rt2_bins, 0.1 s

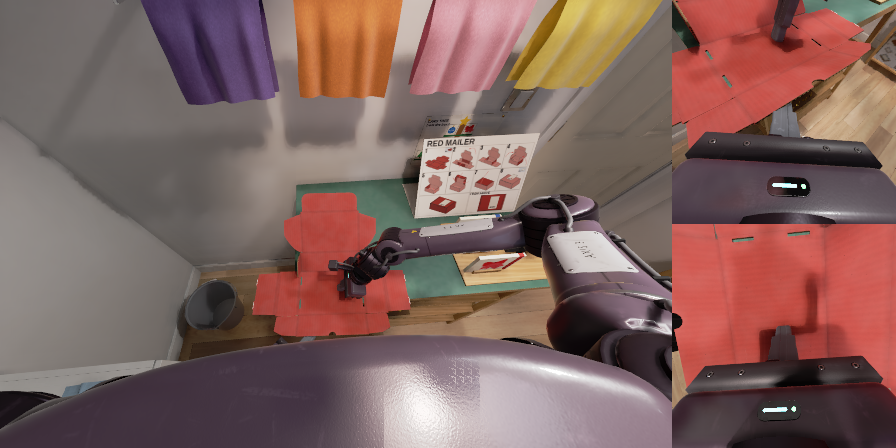R 358 -42 863, 4 38 -92, 100 -5 2, 0. L 219 60 854, 62 -58 -53, -68 -73 0, 0. Base. Head -5 56. Camera 121 -4 1588, 56 -5 -83, -9 -100 0

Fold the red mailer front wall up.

0 128 128 128 128 128 128 255 135 128 137 129 129 120 255 128 128 128 128 128
